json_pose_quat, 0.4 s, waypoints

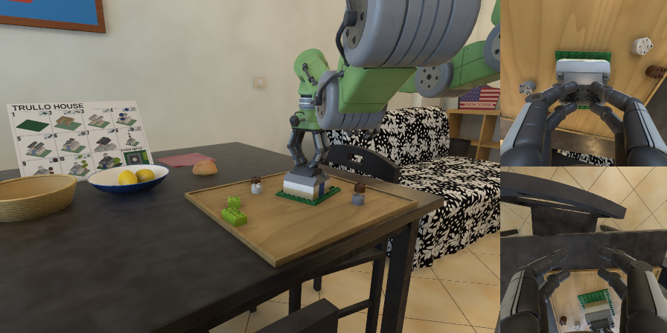R 476 -338 152, 0 0 -100, -100 2 0, 45, tips 18 -31 147, 18 30 147, -18 30 147, -18 -30 146. L 427 -32 105, 1 -1 -100, 97 26 1, 18, tips 19 17 146, 18 -16 146, -18 -18 146, -18 18 146. Base. Camera -137 541 303, 80 -54 -26, -56 -83 -1
{"right": {"position": [0.476, -0.338, 0.152], "rotation": [0.002, 0.700, -0.714, 0.001], "gripper": 0.045, "thumb": [0.018, -0.031, 0.147], "index": [0.018, 0.030, 0.147], "middle": [-0.018, 0.030, 0.147], "ring": [-0.018, -0.030, 0.146]}, "left": {"position": [0.427, -0.032, 0.105], "rotation": [0.008, 0.608, 0.794, 0.000], "gripper": 0.018, "thumb": [0.019, 0.017, 0.146], "index": [0.018, -0.016, 0.146], "middle": [-0.018, -0.018, 0.146], "ring": [-0.018, 0.018, 0.146]}, "base": [0.000, 0.000, 0.000]}

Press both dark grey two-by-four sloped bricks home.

{"right": {"position": [0.477, -0.338, 0.152], "thumb": [0.018, -0.030, 0.147]}, "left": {"position": [0.426, -0.032, 0.122], "rotation": [-0.003, 0.608, 0.794, 0.001], "gripper": 0.028, "thumb": [0.017, 0.019, 0.147], "index": [0.018, -0.023, 0.148]}}
